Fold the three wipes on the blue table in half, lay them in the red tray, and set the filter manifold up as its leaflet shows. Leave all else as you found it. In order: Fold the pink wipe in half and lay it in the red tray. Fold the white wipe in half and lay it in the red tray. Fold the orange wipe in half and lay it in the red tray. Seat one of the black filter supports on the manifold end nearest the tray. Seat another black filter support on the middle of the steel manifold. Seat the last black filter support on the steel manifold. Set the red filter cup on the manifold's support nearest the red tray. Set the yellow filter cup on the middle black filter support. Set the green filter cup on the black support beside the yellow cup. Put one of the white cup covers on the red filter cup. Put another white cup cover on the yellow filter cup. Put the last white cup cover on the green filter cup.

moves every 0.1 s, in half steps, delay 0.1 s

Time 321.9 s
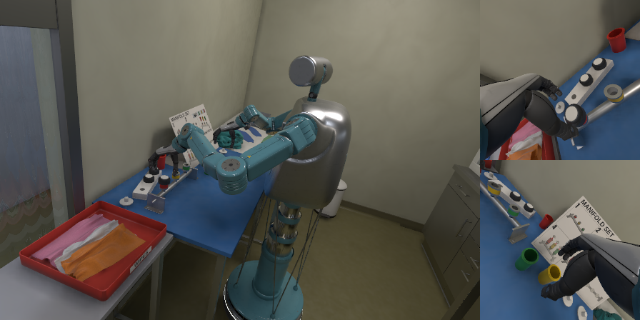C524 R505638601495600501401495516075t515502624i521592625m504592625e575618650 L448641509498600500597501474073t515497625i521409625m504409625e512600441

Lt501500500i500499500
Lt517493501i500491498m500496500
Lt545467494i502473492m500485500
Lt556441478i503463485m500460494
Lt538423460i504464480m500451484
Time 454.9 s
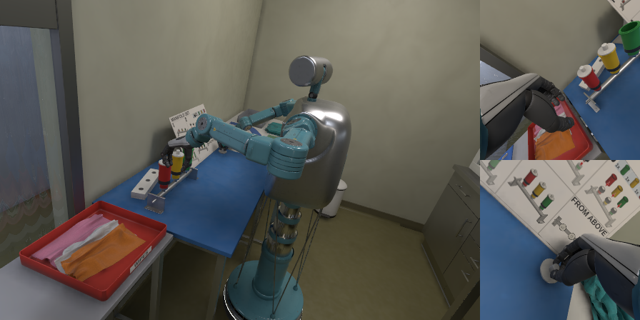C524 R508673666498600500404498529005t514536624i521560626m504551623e596591671 L464616475494600503591507459040t515481624i521426626m504426626e543567414

Rt503511496
hold
Rt503512496i499489496
hold
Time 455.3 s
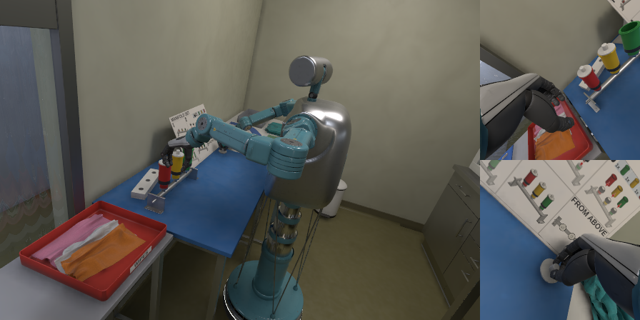C524 R508673666498600500404498529005t515536624i521560626m504551623e596591671 L464616475494600503591507460040t515481624i521426626m504426626e543567414

hold
R500488500m500499500
R500476500t503513496i500488496
R499464502
R498460499
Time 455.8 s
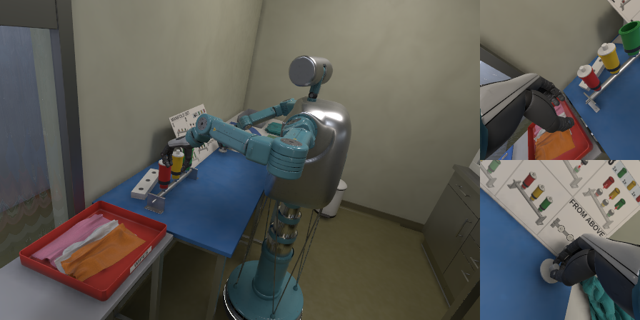C524 R508670666498600500404498529004t515536624i521560626m504550624e597589672 L464616475494600503591507459040t515481624i521426626m504426626e543567414

R500454497500498500500
R499452494m500499499
R497450490500498500500t503513495i498487495
R497448488500498500500
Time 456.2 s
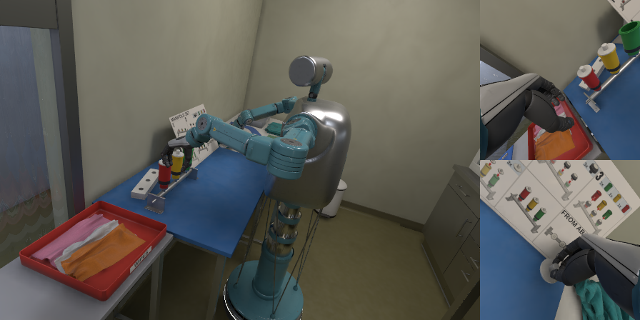C524 R508660665498600501404498528004t515536624i522560626m504550623e599586673 L464616475494600503591507460040t515481624i521426626m504426626e543567414

R493446483500496500500t504514496
R492448477500496500500
R489448467500496500500
R485446460500494500500
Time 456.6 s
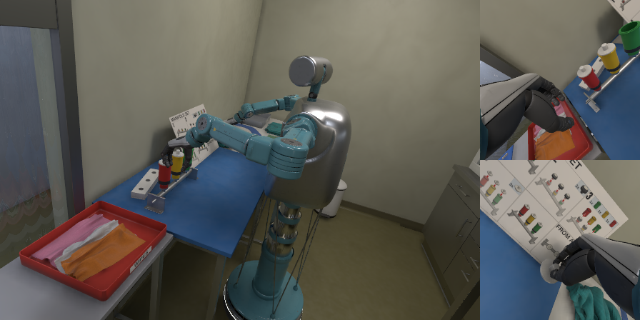C524 R506648660497600501403497526004t515536624i521560626m504549623e599583674 L464616475494600503591507460040t515481624i521426626m504426626e543567414

R480446452500494500500
R480448446500494500500e474484499
R479452440500494500500
R475454438500494500500
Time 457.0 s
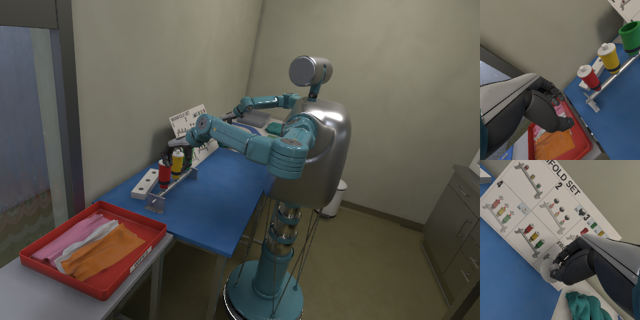C524 R502638651497600501402497522004t515536624i521561626m504549623e594580673 L464616475494600503591507460040t515481624i521426626m504426626e543567414

R475458435500494500500
R475460435500494500500
R473464434500492500500
R472464433499492502500
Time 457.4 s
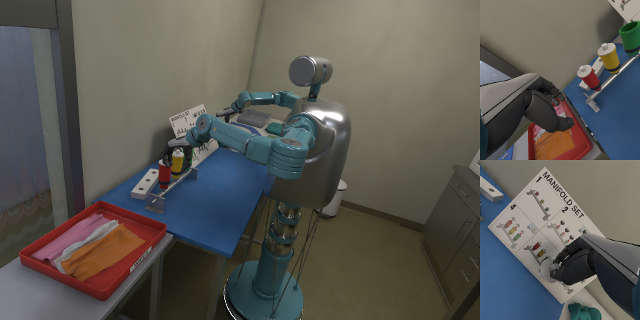C524 R497629638497600501402497517004t515536624i521561626m504549623e584579671 L464616475494600503591507460040t515481624i521426626m504426626e543567414

R471466430499492502500e445486481
R471468427500492500500
R470472425500492500500
R469472424499492502500
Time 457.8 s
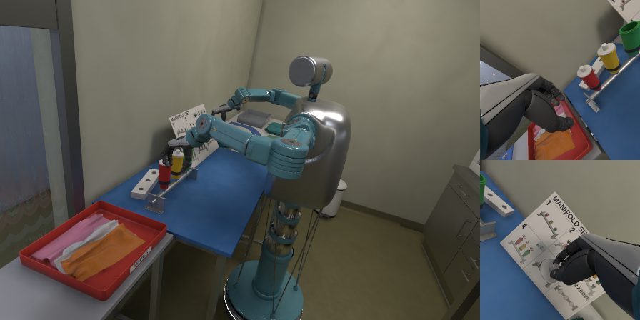C524 R491622623497600501401497511004t515536624i521561626m504549623e572576666 L464616475494600503591507460040t515481624i521426626m504426626e543567414

R469476424499492502500
R469482424500492500500
R470490425502490501500e443490457
R469494426500492503500e449490458
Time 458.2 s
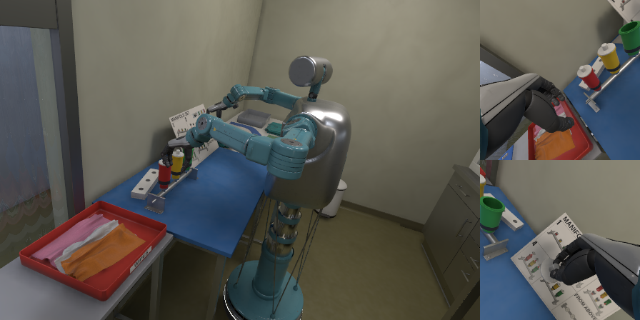C524 R484618605496600500400496504004t515536624i521561626m504549623e560575658 L464616475494600503591507460040t515481624i521426626m504426626e543567414

R471496427499492502500
R472498429500492500500
R471496430500492500500
R470498432499492502500
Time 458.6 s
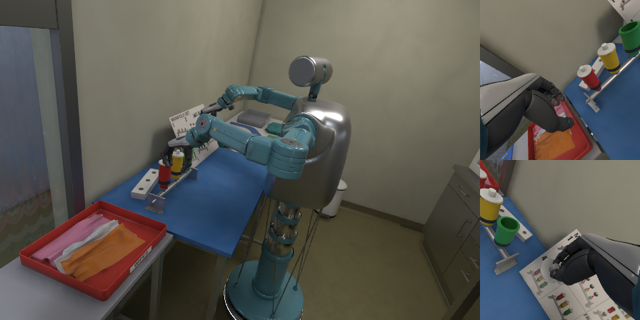C524 R477617590496600500400496499004t515536624i521561626m504549623e549574648 L464616475494600503591507460040t515481624i521426626m504426626e543567414

R472500433499492502500
R475500435499492502500
R475500438500492503500
R476500441502492501500e472492450
